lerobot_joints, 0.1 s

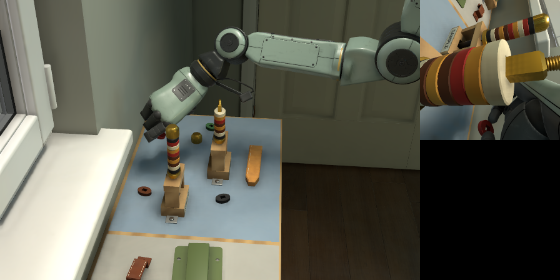R joints -7 8 83 34 -51 -98, 652 152 79, 59 -11 -80, 17 99 -1, 8, tips 22 36 129, 24 72 131, 8 54 77, -13 50 68. Torso joints 772. Camera 33 1152 813, 37 -76 -54, -90 -43 0
{"j1.pos": -7.0, "j2.pos": 7.7, "j3.pos": 83.0, "j4.pos": 33.8, "j5.pos": -51.3, "j6.pos": -98.3, "grip.pos": 7, "thumb_x.pos": 22.5, "thumb_y.pos": 36.2, "thumb_z.pos": 129.4, "index_x.pos": 24.4, "index_y.pos": 72.3, "index_z.pos": 131.4, "middle_x.pos": 8.4, "middle_y.pos": 53.6, "middle_z.pos": 76.7, "ring_x.pos": -13.3, "ring_y.pos": 50.4, "ring_z.pos": 68.4, "t1.pos": 772.1}

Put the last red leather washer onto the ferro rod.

{"j1.pos": -10.1, "j2.pos": 2.7, "j3.pos": 92.2, "j4.pos": 20.5, "j5.pos": -44.1, "j6.pos": -82.8, "grip.pos": 0, "thumb_x.pos": 23.4, "thumb_y.pos": 46.0, "thumb_z.pos": 125.3, "index_x.pos": 25.9, "index_y.pos": 63.2, "index_z.pos": 127.1, "middle_x.pos": 8.4, "middle_y.pos": 53.8, "middle_z.pos": 75.8, "ring_x.pos": -13.3, "ring_y.pos": 50.5, "ring_z.pos": 68.1, "t1.pos": 772.1}
